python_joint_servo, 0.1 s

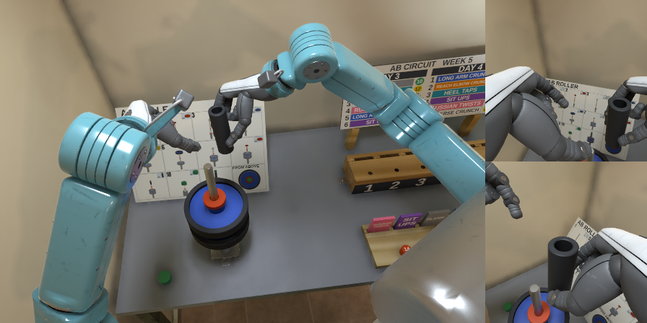R joints 99 14 -50 86 70 -88 71, 539 36 1219, -14 55 -82, 99 14 -8, 14, tips 16 27 124, 16 66 125, 7 45 63. L joints 99 33 -37 100 71 -99 77, 528 123 1286, 9 -60 -80, -99 -14 0, 39, tips 15 -10 124, 15 -83 125, 6 -44 74. Torso joints 283. Base. Camera 140 232 1683, 54 -32 -78, -56 -83 -5
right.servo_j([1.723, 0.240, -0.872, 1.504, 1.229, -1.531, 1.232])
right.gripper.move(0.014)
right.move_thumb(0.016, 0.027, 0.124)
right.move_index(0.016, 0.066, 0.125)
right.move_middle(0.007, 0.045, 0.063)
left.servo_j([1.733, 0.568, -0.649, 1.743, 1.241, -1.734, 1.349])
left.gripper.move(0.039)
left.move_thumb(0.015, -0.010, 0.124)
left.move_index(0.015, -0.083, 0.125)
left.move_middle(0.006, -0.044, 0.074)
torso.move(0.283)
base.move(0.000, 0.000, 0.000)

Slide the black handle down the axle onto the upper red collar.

right.servo_j([1.714, 0.229, -0.872, 1.501, 1.223, -1.507, 1.210])
right.gripper.move(0.000)
right.move_thumb(0.019, 0.052, 0.116)
right.move_index(0.020, 0.042, 0.116)
left.servo_j([1.732, 0.569, -0.649, 1.744, 1.241, -1.733, 1.349])
left.gripper.move(0.038)
left.move_index(0.016, -0.083, 0.125)
